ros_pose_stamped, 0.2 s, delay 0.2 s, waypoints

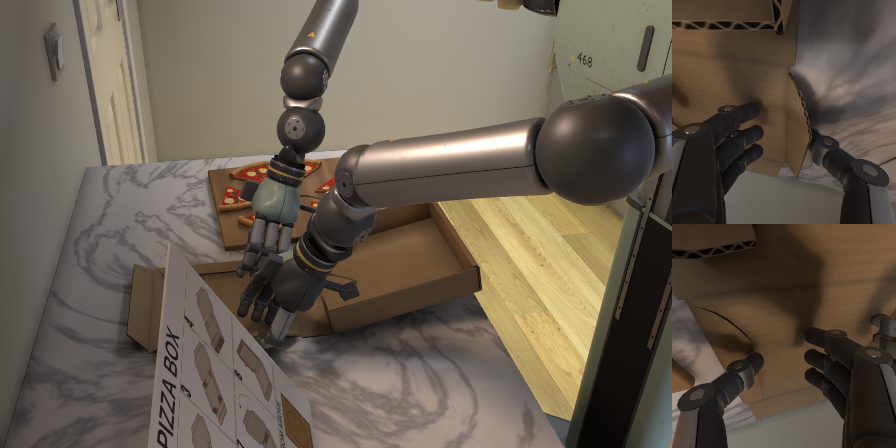R 634 -150 34, 42 20 -88, 4 97 24, 39, tips 0 -29 145, 23 28 147, 0 28 147, -23 28 147. L 661 1 28, 46 -25 -85, 22 96 -16, 37, tips 0 27 144, 23 -32 148, 0 -28 146, -23 -28 147. Base. Camera 821 768 667, -29 -81 -51, -94 33 1
right_pose: {position: {x: 0.6337, y: -0.1502, z: 0.0336}, orientation: {x: 0.043, y: 0.970, z: 0.114, w: 0.212}}
right_gripper: {position: 0.0391}
right_thumb: {thumb_x: 0.0000, thumb_y: -0.0291, thumb_z: 0.1450}
right_index: {index_x: 0.0230, index_y: 0.0279, index_z: 0.1468}
right_middle: {middle_x: 0.0000, middle_y: 0.0277, middle_z: 0.1466}
right_ring: {ring_x: -0.0230, ring_y: 0.0277, ring_z: 0.1465}
left_pose: {position: {x: 0.6611, y: 0.0007, z: 0.0276}, orientation: {x: 0.087, y: 0.959, z: -0.107, w: 0.250}}
left_gripper: {position: 0.0368}
left_thumb: {thumb_x: 0.0000, thumb_y: 0.0269, thumb_z: 0.1443}
left_index: {index_x: 0.0230, index_y: -0.0319, index_z: 0.1477}
left_middle: {middle_x: 0.0000, middle_y: -0.0276, middle_z: 0.1465}
left_ring: {ring_x: -0.0230, ring_y: -0.0278, ring_z: 0.1467}
base: {forward: 0.0000, left: 0.0000, turn_left: 0.000}

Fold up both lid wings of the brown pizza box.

right_pose: {position: {x: 0.6320, y: -0.1515, z: 0.0224}, orientation: {x: 0.040, y: 0.965, z: 0.157, w: 0.205}}
right_gripper: {position: 0.0447}
right_thumb: {thumb_x: 0.0000, thumb_y: -0.0348, thumb_z: 0.1466}
right_index: {index_x: 0.0230, index_y: 0.0278, index_z: 0.1470}
right_middle: {middle_x: 0.0000, middle_y: 0.0285, middle_z: 0.1467}
right_ring: {ring_x: -0.0230, ring_y: 0.0275, ring_z: 0.1466}
left_pose: {position: {x: 0.6577, y: -0.0044, z: 0.0219}, orientation: {x: 0.088, y: 0.958, z: -0.103, w: 0.251}}
left_gripper: {position: 0.0359}
left_thumb: {thumb_x: 0.0000, thumb_y: 0.0259, thumb_z: 0.1443}
left_index: {index_x: 0.0230, index_y: -0.0329, index_z: 0.1477}
left_middle: {middle_x: 0.0000, middle_y: -0.0282, middle_z: 0.1466}
left_ring: {ring_x: -0.0230, ring_y: -0.0281, ring_z: 0.1470}
base: {forward: 0.0006, left: -0.0002, turn_left: 0.000}
